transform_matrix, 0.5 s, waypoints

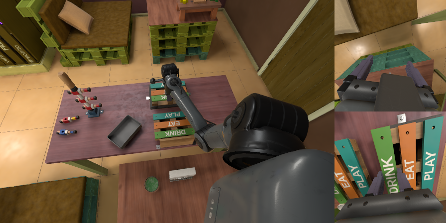R 348 -567 81, 0 0 -100, 44 -90 0, 37. L 609 250 111, 0 0 -100, 0 -100 0, 94. Base. Head -71 60. Camera 182 -63 828, 16 -47 -87, -94 -33 0
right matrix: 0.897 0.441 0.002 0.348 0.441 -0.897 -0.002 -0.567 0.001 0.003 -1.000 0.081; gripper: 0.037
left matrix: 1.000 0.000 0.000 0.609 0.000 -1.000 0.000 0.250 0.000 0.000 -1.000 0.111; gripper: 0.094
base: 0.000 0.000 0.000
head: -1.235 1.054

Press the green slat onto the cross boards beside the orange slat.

right matrix: 0.897 0.441 0.002 0.348 0.441 -0.897 -0.002 -0.567 0.001 0.003 -1.000 0.071; gripper: 0.014
